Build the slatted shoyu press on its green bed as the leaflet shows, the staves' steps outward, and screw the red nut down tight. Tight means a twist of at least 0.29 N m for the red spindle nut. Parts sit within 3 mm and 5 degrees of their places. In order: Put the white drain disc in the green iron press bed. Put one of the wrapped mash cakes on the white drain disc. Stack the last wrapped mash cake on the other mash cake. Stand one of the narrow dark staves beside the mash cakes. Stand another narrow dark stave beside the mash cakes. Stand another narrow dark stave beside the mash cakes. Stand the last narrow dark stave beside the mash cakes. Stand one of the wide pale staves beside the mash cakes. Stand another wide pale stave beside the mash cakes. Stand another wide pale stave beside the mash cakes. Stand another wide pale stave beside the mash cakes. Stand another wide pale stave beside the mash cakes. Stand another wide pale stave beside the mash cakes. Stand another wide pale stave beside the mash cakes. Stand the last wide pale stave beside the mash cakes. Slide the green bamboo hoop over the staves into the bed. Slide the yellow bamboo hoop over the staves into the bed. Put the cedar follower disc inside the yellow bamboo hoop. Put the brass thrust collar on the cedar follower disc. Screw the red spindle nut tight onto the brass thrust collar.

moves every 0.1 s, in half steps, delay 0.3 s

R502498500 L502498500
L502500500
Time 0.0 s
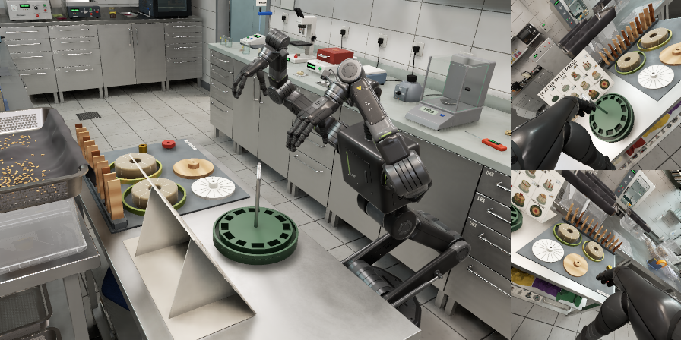C527 R500618647500600500408500462096t515488623i521606624m504606625r487607622l472604602e534629706 L542617531500600500592500538096t515512623i521394624m504394625r487393622l472396602e603619493

hold
R502500500e503498504 Le504498497
Re505494507 Le506494497
Re508490511 Le507492495
Re508490511 L502500498e509492495
R502500498e510488513 Le511490494
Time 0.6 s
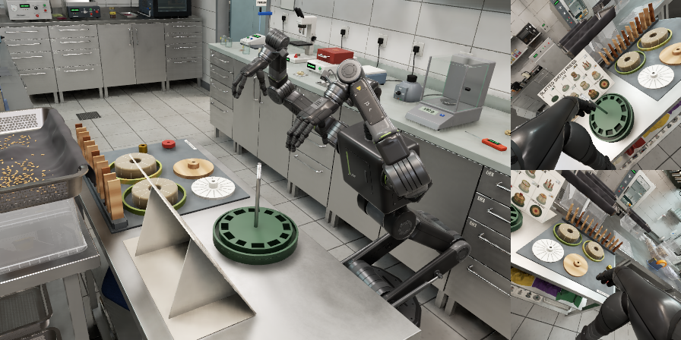C527 R500618647500600500408500462096t515488623i521606624m504606625r487607622l472604602e534629706 L542617531500600500592500538096t515512623i521394624m504394625r487393622l472396602e603619493

Re510486513 Le511488494
Re514484514 L502500500e513484494
Re514482516 Le515484494
Re517480518 Le515484494
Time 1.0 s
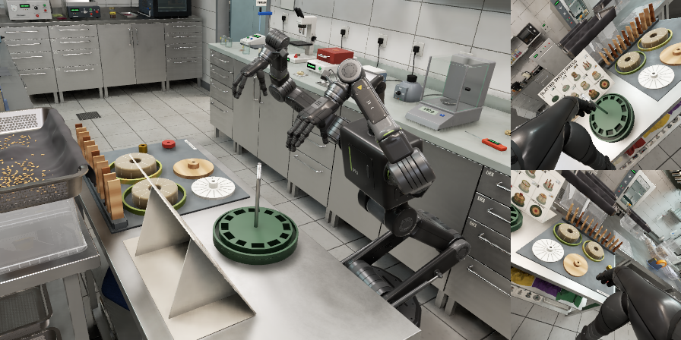C527 R500618647500600500408500462096t515488623i521606624m504606625r487607622l472604602e536627708 L542617531500600500592500538096t515512623i521394624m504394625r487393622l472396602e605617492

Re519476520 Le517478494
Re519476520 Le517478494
Re521474519 Le520476495
Re519476518 Le518480496
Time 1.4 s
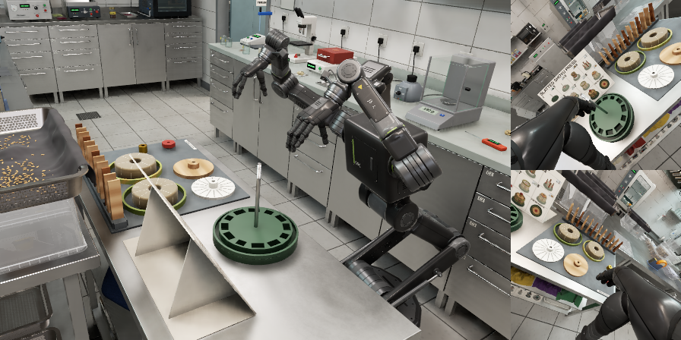C527 R500618647500600500408500462096t515488623i521606624m504606625r487607622l472604602e539623712 L542617531500600500592500538096t515512623i521394624m504394625r487393622l472396602e608614491

Re518476516 Le516478496
Re519470518 Le518474496
Re523468519 Le520472495
Re521468517 Le520472495
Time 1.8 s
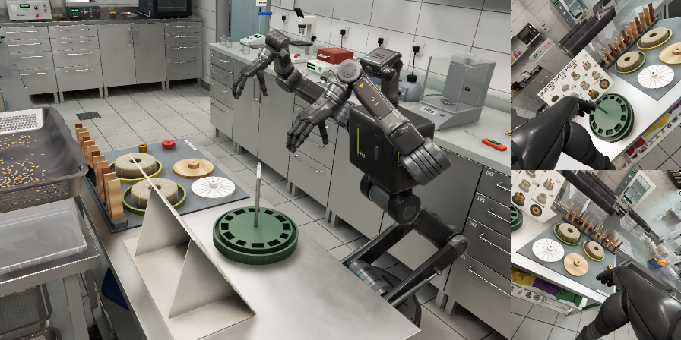C527 R500618647500600500408500462096t515488623i521606624m504606625r487607622l472604602e542618716 L542618531501600500592500538096t515512623i521394624m504394625r487393622l472396602e612609490

Re521466517 Le520472497
Re518470514 Le516474498
Re516474512 Le512478496
Re516472512 Le512474498
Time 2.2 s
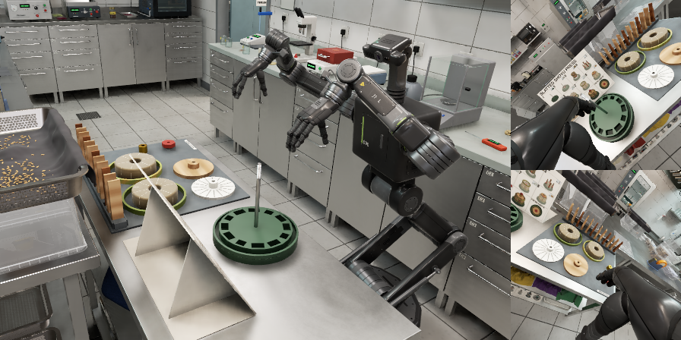C527 R500618647500600500408500462096t515488623i521606624m504606625r487607622l472604602e546611719 L542617531500600500592500538096t515512623i521394624m504394625r487393622l472396602e615603490

Re518466514 Le514472498
Re516466512 L504498499e516472498
Re514470510 L504498499e514474498
Re511472509 Le512476498
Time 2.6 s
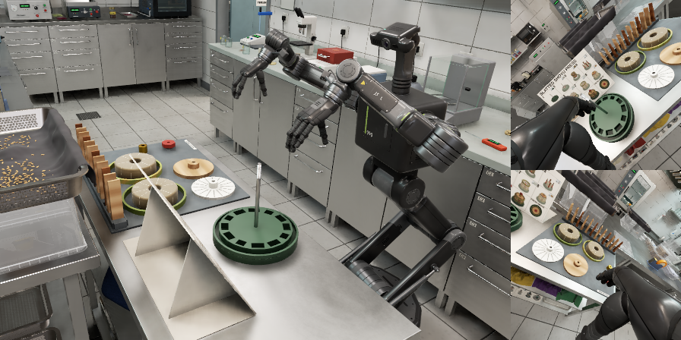C527 R500618647500600500408500462096t515488623i521606624m504606625r487607622l472604602e550605722 L542618531501600500592500538096t515512623i521394624m504394625r487393622l472396602e618598489

R502496500e511470509 Le510478499
Re511470509 Le508478499
Re511470509 Le508476499
Re511468509 Le510474499
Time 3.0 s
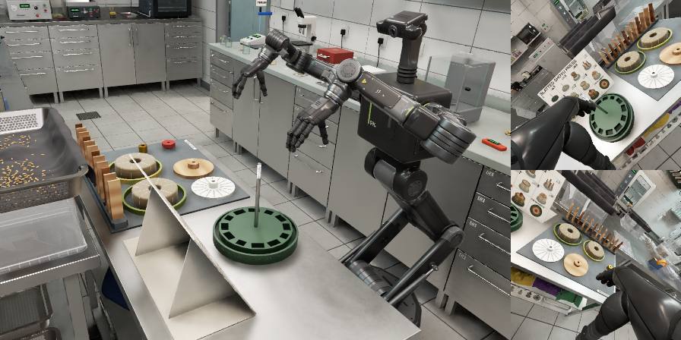C527 R500618647500600500408500462096t515488623i521606624m504606625r487607622l472604602e553599724 L542617531500600500592500538096t515512623i521394624m504394625r487393622l472396602e621593489

Re509472507 Le508476499
Re507474507 Le506480499
R502496500e509470507 L502496500e508474497
Re509466507 Le508474497
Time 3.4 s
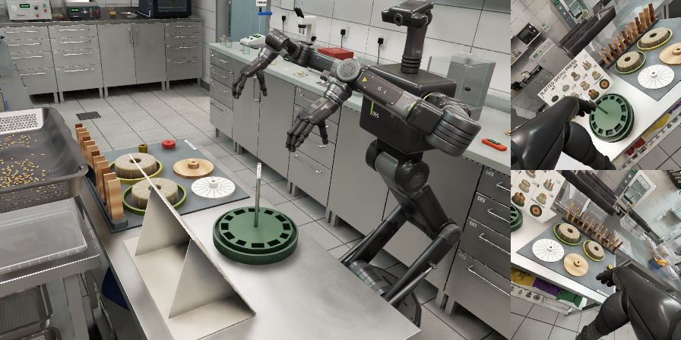C527 R500618647500600500408500462096t515488623i521606624m504606625r487607622l472604602e555593725 L542617531500600500592500538096t515512623i521394624m504394625r487393622l472396602e623588489

R504496499e507472505 L502498500e504478499
R504498499e505480503 Le502484500
Re502486502 Le502488500
Re502486502 Le502488500
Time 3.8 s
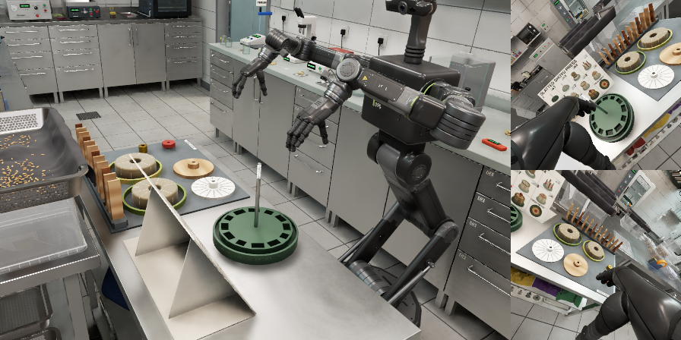C527 R500618647500600500408500462096t515488623i521606624m504606625r487607622l472604602e556587727 L542617531500600500592500538096t515512623i521394624m504394625r487393622l472396602e624583489

L504496499
Re502492502 Le500494500
hold
hold
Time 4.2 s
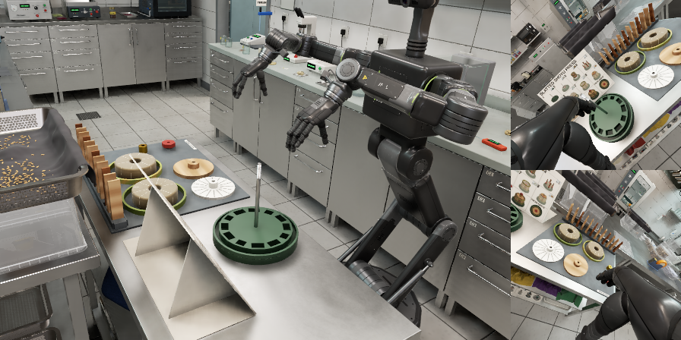C527 R500618647500600500408500462096t515488623i521606624m504606625r487607622l472604602e557583727 L542617531500600500592500538096t515512623i521394624m504394625r487393622l472396602e625580488

hold
hold
hold
Rm500498500
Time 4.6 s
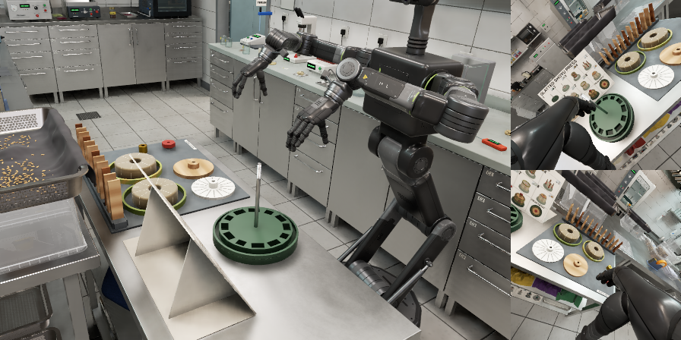C527 R500618647500600500408500462096t515488623i521606624m504606625r487607622l472604602e557582727 L542617531500600500592500538096t515512623i521394624m504394625r487393622l472396602e625580488

Ri498500500m500481499r500489501l500498501
Ri496500500m500456485r500458494l502476507
Ri495500500m502446462r502437467l506446496
Rm502461457r503451448l507440468
Ri498500500m502484470l505463455
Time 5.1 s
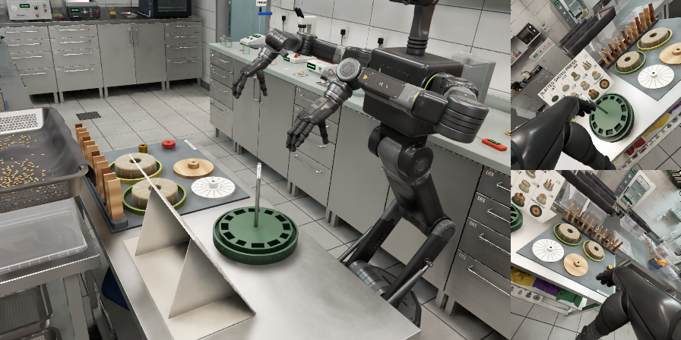C527 R500618647500600500408500462096t515488623i521606624m504600625r487604622l472604603e557582727 L542617531500600500592500538096t515512623i521394624m504394625r487393622l472396602e625580488

Rl501490466
Rm500499494
Rm500500496r500500498l500502495
Rm500500497r500501496l501501497 B502498502
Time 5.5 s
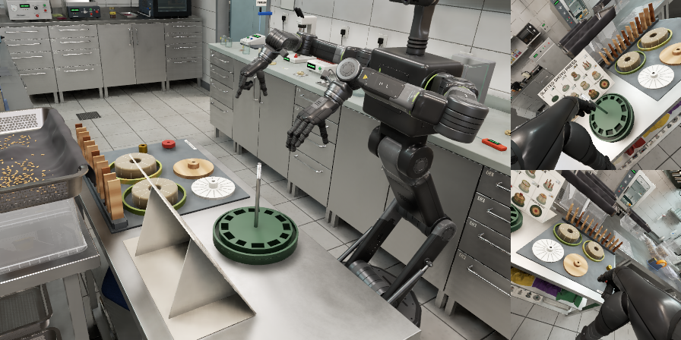C527 R500618647500600500408500462072t515488623i516604624m506544581r490540574l479538576e557582727 L542617531500600500592500538096t515512623i521394624m504394625r487393622l472396602e625580488

B509491507
Rr500500498 B518482515
Rr500500499 B527473523
B535466529
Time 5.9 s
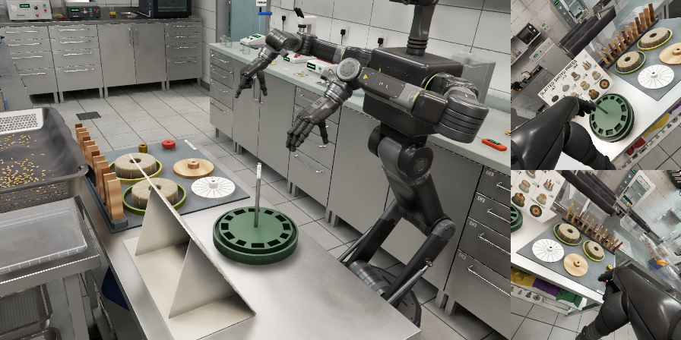C527 R500618647500600500408500462072t515488623i515606624m506544575r490540569l479539561e557582727 L543617531500600500592500538096t515512623i521394624m504394625r487393622l472396602e625580488

B542460534
B546456538
B548454540
B549454540
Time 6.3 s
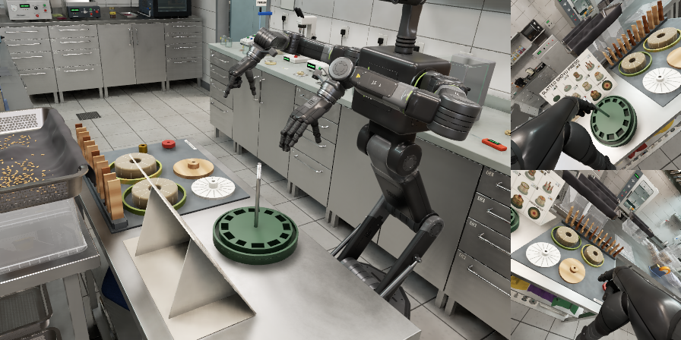C527 R486617644500600500410500456072t515488623i515606624m506544574r490540567l479539560e537582728 L535617530500600500590500544096t515512623i521394624m504394625r487393622l472396602e619580493

L502498498 B547456539
B544459537
B538463532
B531470525
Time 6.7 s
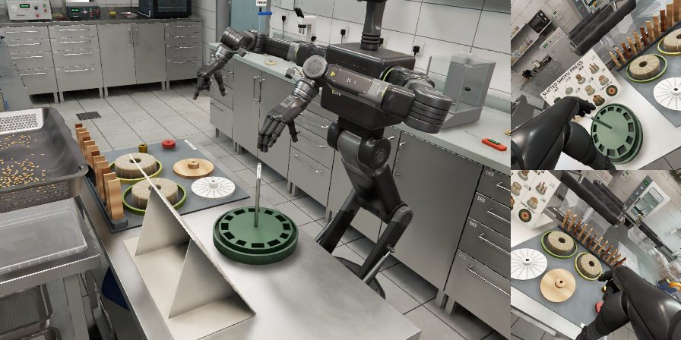C527 R458618637500600500416500446072t515488623i515606624m506544574r490540566l479539560e500582725 L519617529501600500585500553096t515512623i521394624m504394625r487393622l472396602e608580501

B523478519
B513487511
hold
hold
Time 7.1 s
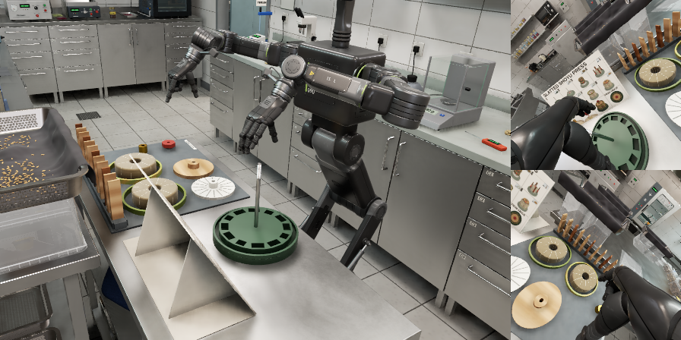C527 R435618627501600500421501439072t515488623i515606624m506544574r490540566l479539560e469582720 L506617526501600500579499561096t515512623i521394624m504394625r487393622l472396602e598580507

hold
R500498500
hold
hold
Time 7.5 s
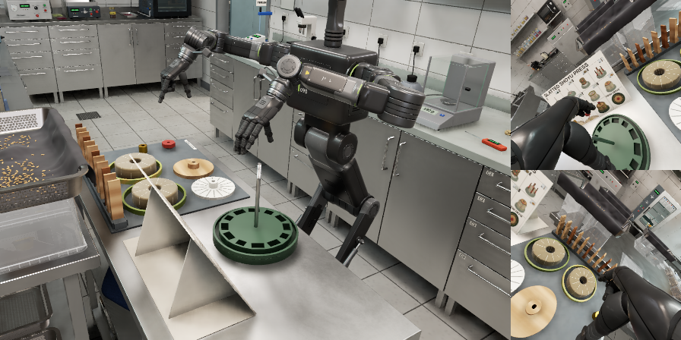C527 R432618625500600500422500437072t515488623i515606624m506544574r490540566l479539560e463582718 L505617525500600500578500563096t515512623i521394624m504394625r487393622l472396602e596580508

hold
hold
hold
R511504490498498498500t500504501i500496501 L517496490502502502500
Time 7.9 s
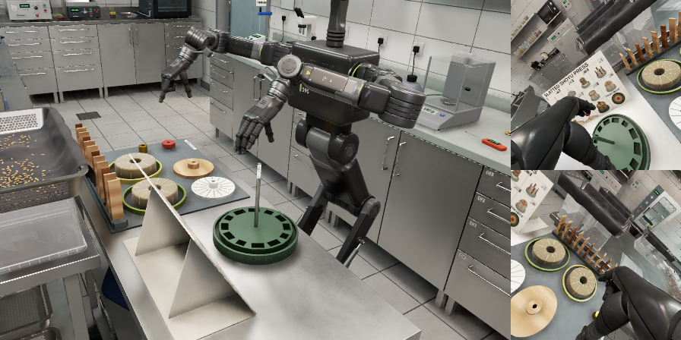C527 R431618625500600500422500437072t515488623i515606624m506544574r490540566l479539560e463582718 L504617525500600500578500563096t515512623i521394624m504394625r487393622l472396602e595580508

R519516479495496497500t500510502i500491502 L529496474505504503500
R534534457491494493500t500511501i500489501 L554496450507508505500
R548548439486492490500t500513500i500487500 L575494429509512507500
R560560425482488486500t500510500i500489500 L593492412513516508500
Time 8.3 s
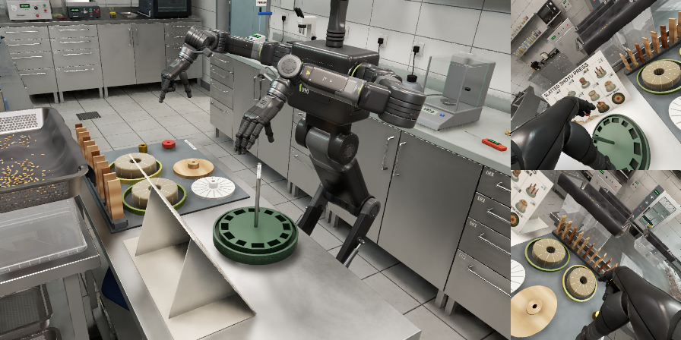C527 R432618625501600500422500437070t515489623i515604624m506544574r490540566l479539560e463582718 L505617525500600500578500562096t515512623i521394624m504394625r487393622l472396602e597580508

R564564421482488484500t500511500i500488500 L598492408516516510500
R563568419481488482500t500505500i500495500 L600492407516516510500
R561570419481488482500t500504500i500496500e478526455 L598492408514516510500
R560570421479488483500t500503500 L596492408513518508500e579504531
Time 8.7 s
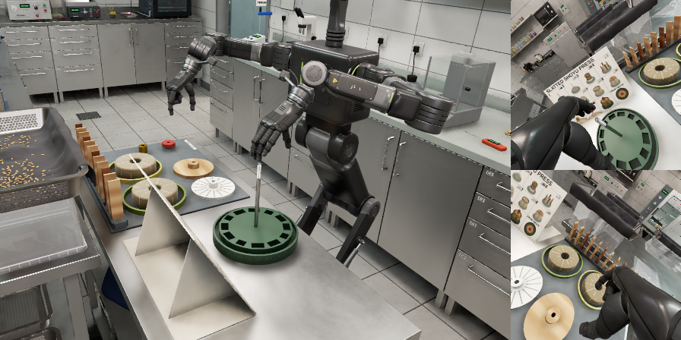C527 R440627614508599492426500433047t515504625i515588625m506544574r490540566l479539560e461585714 L518616513496600507583499556096t515512623i521394624m504394625r487393622l472396602e617584508

R560568421481488482500t500503500 L595492410515518506500e560498526
R560568419481488482500t500501500i500497500 L594490408515518506500
R560574419483488482500t500508499i500490499m500500498r500500498l500500498 L596496408515518506500
R554570426483488482500t500501500i500498500m500499500r500500499l500500499 L594492408515516506500
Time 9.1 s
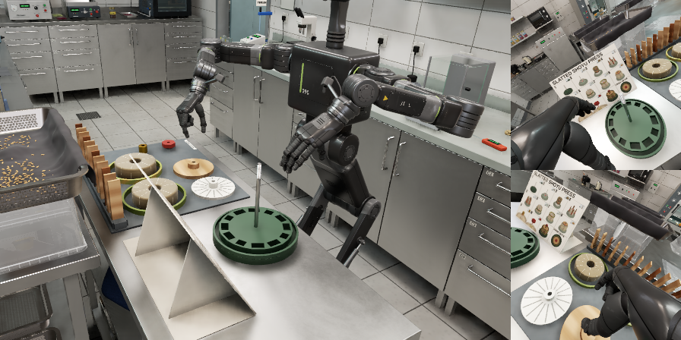C527 R454642597521596481432500426037t515511625i515581625m506544574r490540566l479539560e456591704 L538615495491598518589500546096t515512623i521394624m504394625r487393622l472396602e638587515

R546564437486490484500i500503500m500500501 L595492410515516506500
R527554464m500500501r500500501l500500501 L589492415515516504500
R508540487 L580494424512516502500
R498522502498500500500 L559494445510512503500
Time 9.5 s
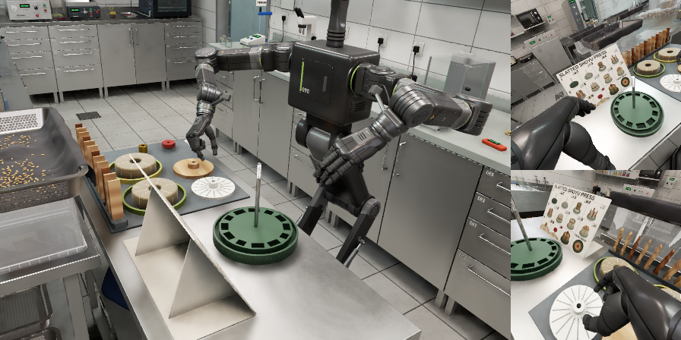C527 R467656581536590473439500421028t515516624i515575625m506544573r490540565l479539559e454600691 L558614476489595530594500535096t515512623i521394624m504394625r487393622l472396602e644586518

L538496469506508501500
L518496487
hold
L500498502
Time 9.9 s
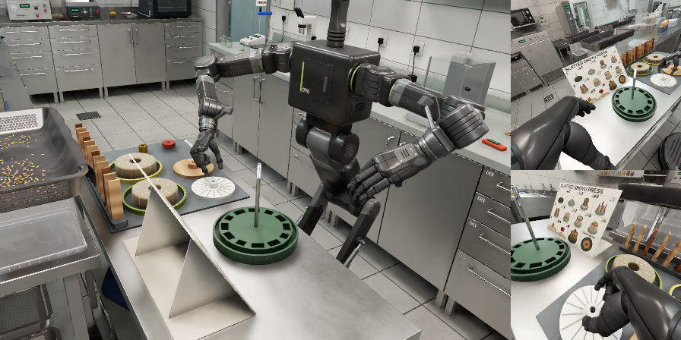C527 R471665575540587471441500419034t515513625i515580625m506544574r490540566l479539560e454606686 L574613461489591540597501525096t515512623i521394624m504394625r487393622l472396602e635586514

hold
hold
hold
hold
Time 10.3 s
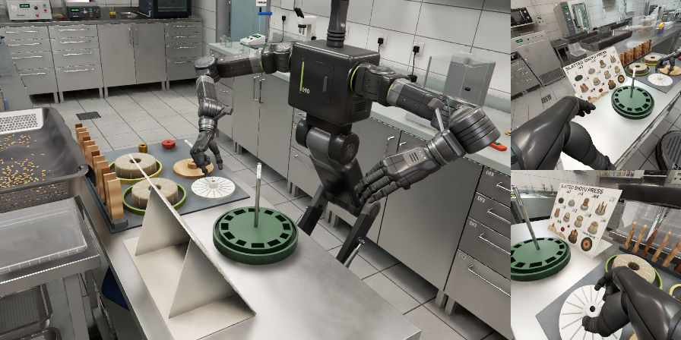C527 R471665576540587471441500419034t515513625i515580625m506544574r490540566l479539560e454607687 L577613459489591541597501524096t515512623i521394624m504394625r487393622l472396602e633586513

hold
R501496504 L501494504
hold
hold
L501496504
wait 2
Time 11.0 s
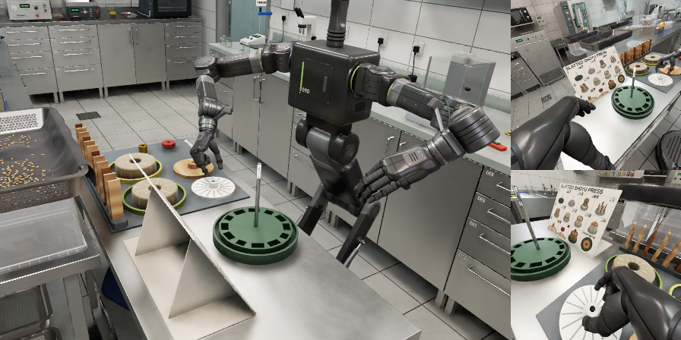C527 R471665576540587471441500419034t515513625i515580625m506544574r490540566l479539560e454606687 L577612459490591541597500524096t515512623i521394624m504394625r487393622l472396602e633586513

R498508502t500503500i500498500
R496522503t500510499i500492499m500500498r500500499l500500499
R497540505t500503500i500498500m500500499r499500500l500499500
R497550505m500500501
R499544504m500500501
R500532502
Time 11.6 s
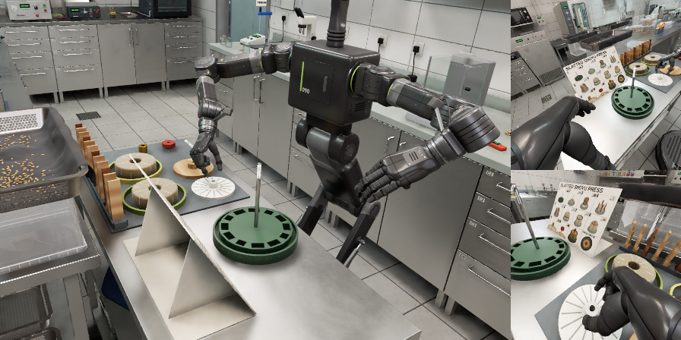C527 R471666576540587471441500419029t515517624i515577625m506544574r490540566l479539559e455607686 L577612459490591541597500524096t515512623i521394624m504394625r487393622l472396602e633586513

R500516502t500499500r501500500l500501500
hold
hold
hold
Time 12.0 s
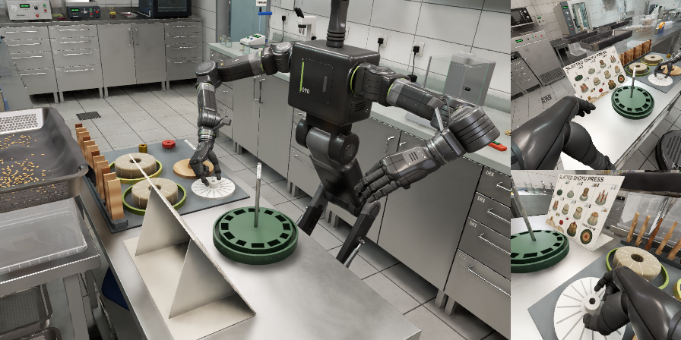C527 R470675576540587471441500419029t515517625i515577625m506543574r489540566l478538560e456612686 L577612459490591541597500524096t515512623i521394624m504394625r487393622l472396602e633586513

Rt500503500i500498500
Rt500505500i500495500
Rt500506500
Rt500505500i500496500
Rt500505500i500496500
Rt500505500i500496500
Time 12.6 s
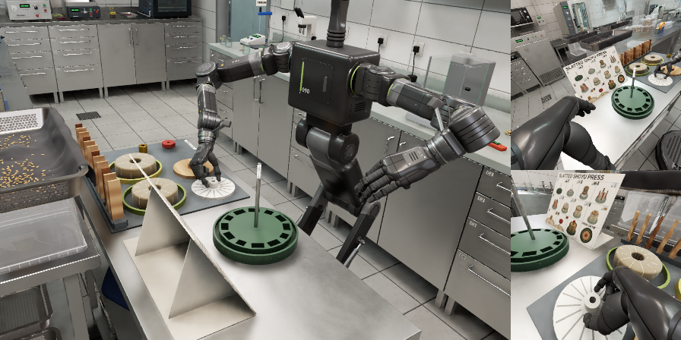C527 R470676576540587471441500419026t515519625i515575625m506543574r490540566l478539560e456613686 L577612459490591541597500524096t515512623i521394624m504394625r487393622l472396602e633586513

Rt500505500i500496500
R500498502t500500499i500496500
R500496502t500504499
R500482502t501512497i501489497m500500498r500500498l501500498
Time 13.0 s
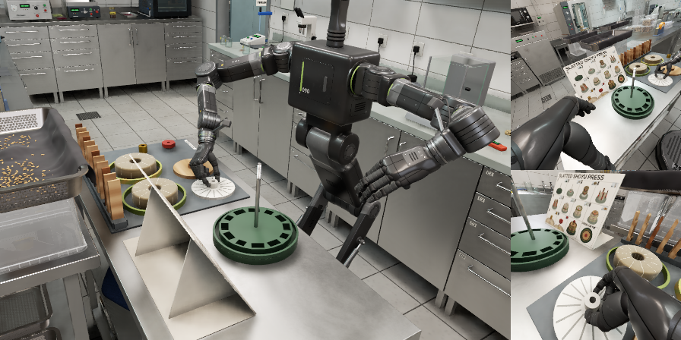C527 R470676576540587471441500419017t515525625i516570625m506543574r490540566l478539560e456612686 L577612459490591541597500524096t515512623i521394624m504394625r487393622l472396602e633586513

R500460500t502520495i502482495m500500497r500500497
R503424495t502522493i502480493m500500497l501500497
R508394487i503480494m500500497r500500497e485448494
R519382465m500500497r500500497l500500498e484448470 Le502492500
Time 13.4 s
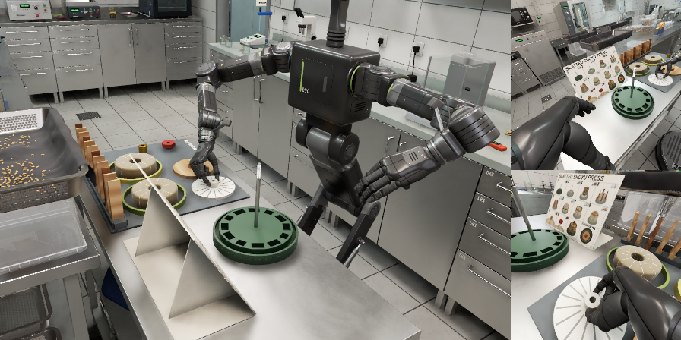C527 R470674576540587471441500419013t515528624i516568625m506543573r491540565l479539559e456612686 L577612459490591541597500524096t515512623i521394624m504394625r487393622l472396602e633586513

R531384445t503520494m500500497l500500498e484452446
R539388432i502479493m500500497r500500497l500500498e488458429
R539390428e493454418
R538392426t505520494m500500497r499500497l500501498e498452413
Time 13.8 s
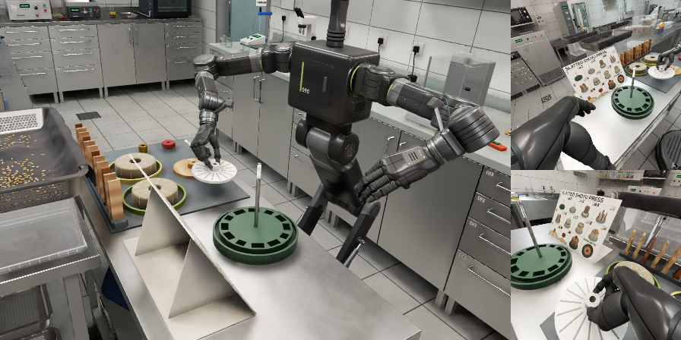C527 R473654571540587471441500419011t514530624i517567625m506544569r491540561l479540556e454604684 L577612460490591541597500524096t515512623i521394624m504394625r487393622l472396602e633586513

R540394426e504448411
R546402421m500500497r500501498l500501498e511450406
R550412410e521454392
R553426402e531458389
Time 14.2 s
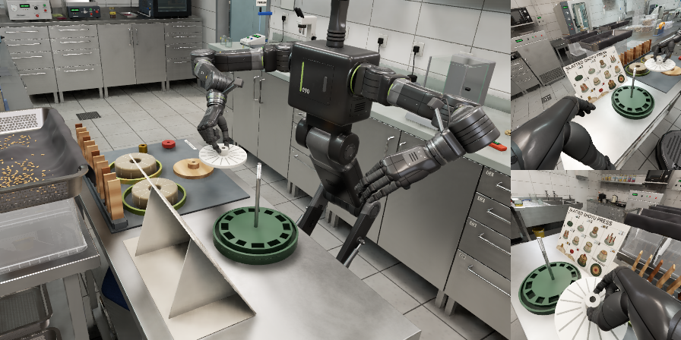C527 R481633556540587471441500419011t514529624i515567625m506544565r490540558l479540553e452595669 L577612459490591541597500524096t515512623i521394624m504394625r487393622l472396602e633585513

R556438395t503520494m500501499r499501499l500501499e543464385
R559450389e556468381
R559468389e565482386
R558484391r500502499e574488391
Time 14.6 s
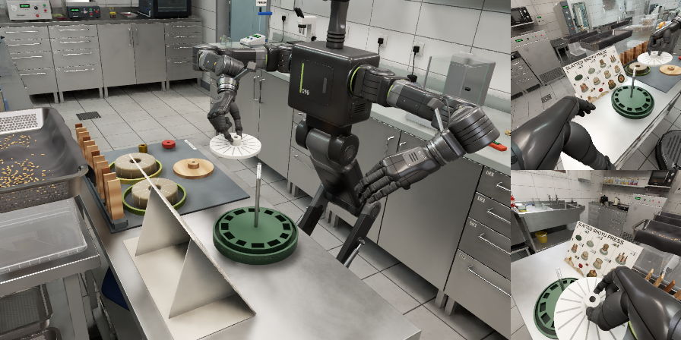C527 R491617537540587471441500419012t515529624i515567625m506544563r491541557l478541552e456586648 L577612459490591541597500524096t515512623i521394624m504394625r487393622l472396602e633586513

R553496402e576488405
R536510437e554484440
R516520472e528494470
R499518496e509502491
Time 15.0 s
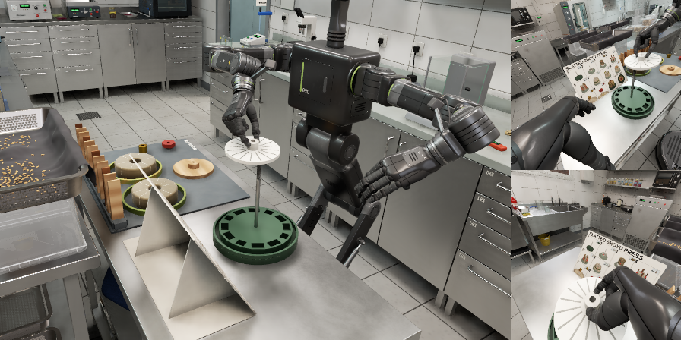C527 R504612514541587472442501419012t515529624i515567625m506545563r490542556l478542551e469581626 L577612459490591541597500524096t515512623i521394624m504394625r487393622l472396602e633585513

hold
hold
hold
hold
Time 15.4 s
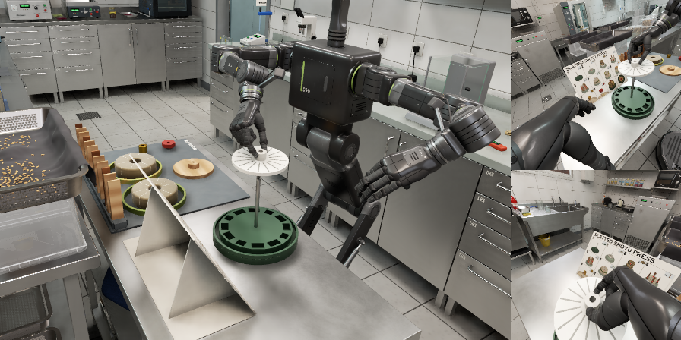C527 R508615508540587471441500419012t515529624i515567625m506545563r490543556l478542551e476579618 L577612459489591541597501524096t515512623i521394624m504394625r487393622l472396602e633585513

hold
hold
R499496506498500500500
R499498508496500499500
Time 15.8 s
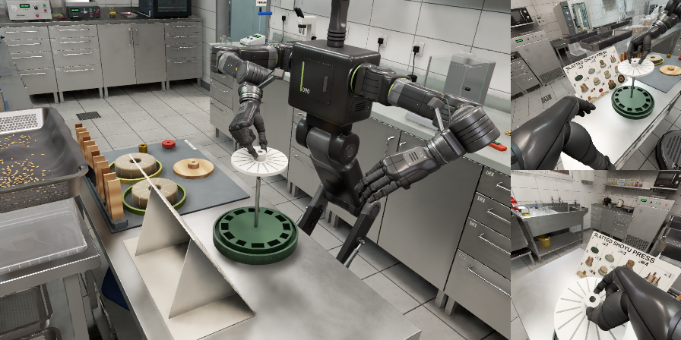C527 R507615508540587471441500419012t515529624i515567625m506545563r490543556l478542551e476579618 L577612459490591541597500524096t515512623i521394624m504394625r487393622l472396602e633585513

R499500508494500499500
R501502508492500499500
R501504508492500499500
R501506508
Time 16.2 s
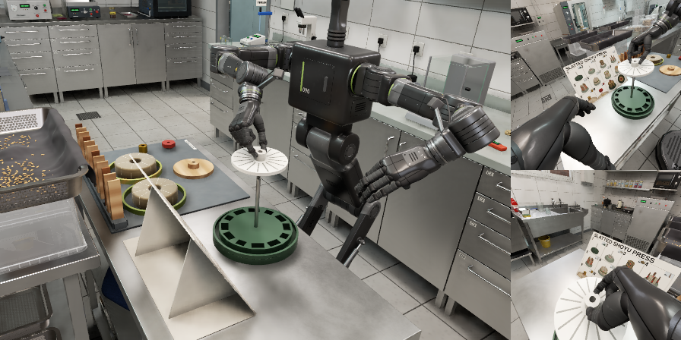C527 R507615508541586469441499419012t515529624i515567625m506545563r490543556l478542551e476579618 L577612459490591541597500524096t515512623i521394624m504394625r487393622l472396602e633585513

R499508506
R501508504
R501506504
R501504504
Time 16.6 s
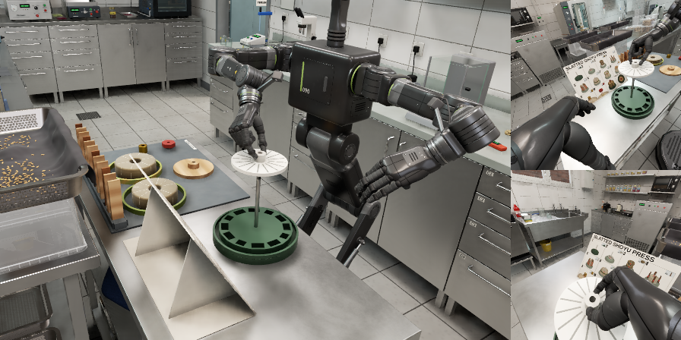C527 R507617509541585466441496419012t515529624i515567625m506545563r490543556l478542551e474581620 L577612459490591541597500524096t515512623i521394624m504394625r487393622l472396602e633585513

hold
hold
hold
hold
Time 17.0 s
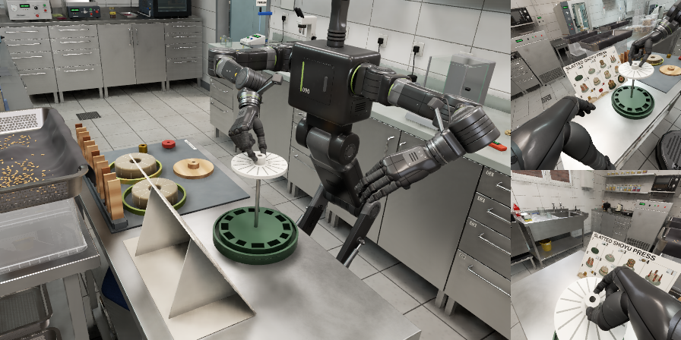C527 R507619509541585466441496419012t515529624i515567625m506545563r490543556l478542551e474582620 L577612459490591541597500524096t515512623i521394624m504394625r487393622l472396602e633585513

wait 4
R501514504
R501534504
R501560504e502534498
R501576504e503542495
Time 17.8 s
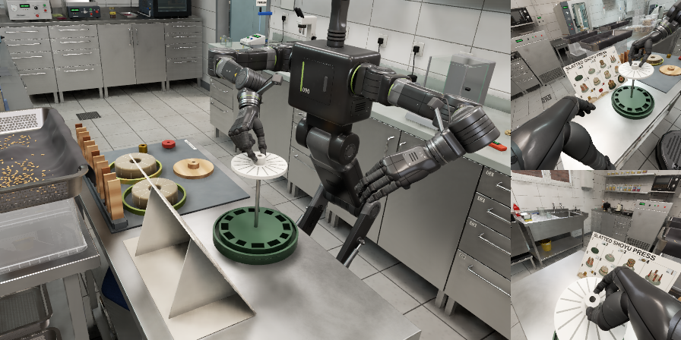C527 R507619509541585466441496419012t515529624i515567625m506545563r490543556l478542551e474583620 L577612459490591541597500524096t515512623i521394624m504394625r487393622l472396602e633585513

R501586504e505544495
R501584504e509548493
R501586504e510558499
R501588504e514574500
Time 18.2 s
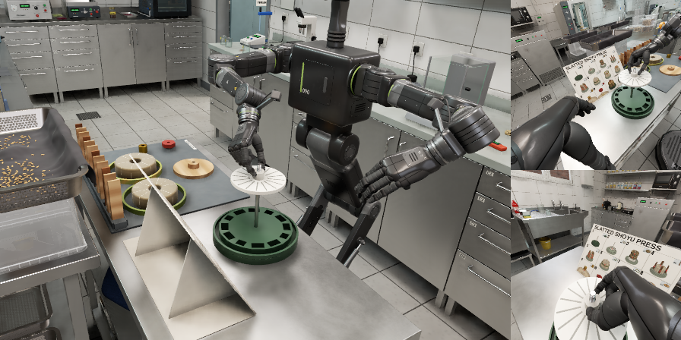C527 R507632509541585466441496419012t515529624i515567625m506545563r490543556l478542551e473589620 L577612459490591541597500524096t515512623i521394624m504394625r487393622l472396602e633585513

R501586504
R501582504
R501576504e524566499
R501566504
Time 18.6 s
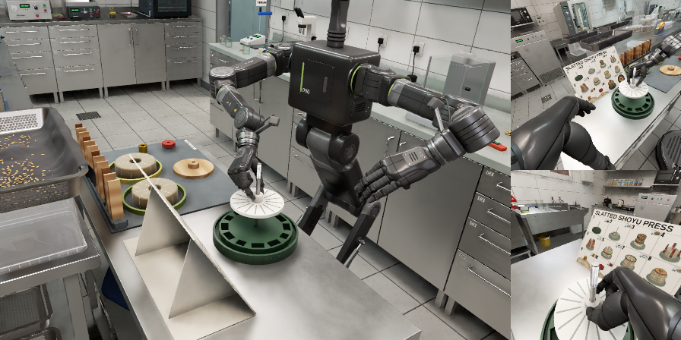C527 R507650509541585466441496419012t515529624i515567625m506545563r490543556l478542551e475600620 L577612459490591541597500524096t515512623i521394624m504394625r487393622l472396602e633585513

R501546504
R498524502
hold
R501500504
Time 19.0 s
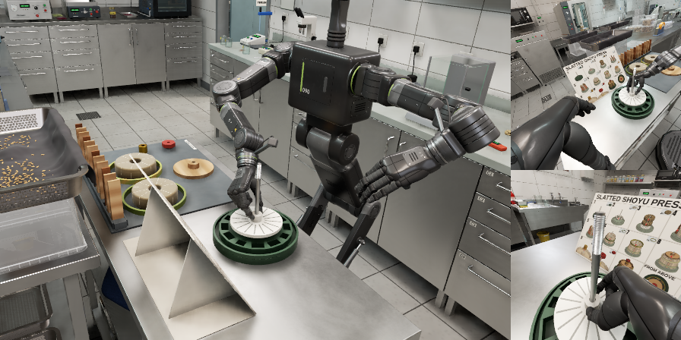C527 R507666509541585466441496419012t515529624i515567625m506545563r490543556l478542551e479613621 L577612459490591541597500524096t515512623i521394624m504394625r487393622l472396602e633585513

hold
Rt502519494
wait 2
Lm500501500
Li498500500m500515500r500508501l500501501
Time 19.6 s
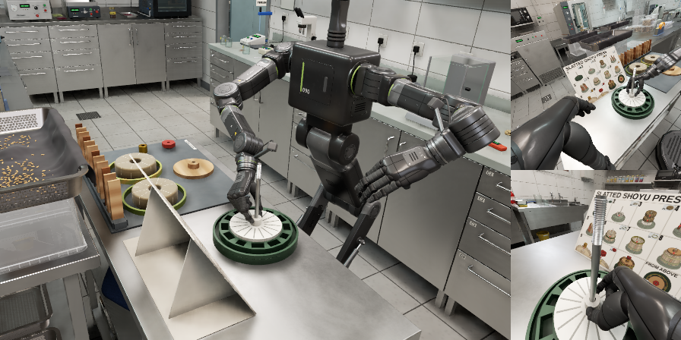C527 R507667509541585466441496419012t515529624i515567625m506545563r490543556l478542551e480615621 L577612459490591541597500524096t515512623i521394624m504394625r487393622l472396602e633585513

Li496500500m500547485r500538496l502520507
Li495500500m501554465r502562471l505552498
Lm502540454r502552451l507562471
Li498500500m502516466r503524452l505539452
Ll502512465
Lm501501495l500499484
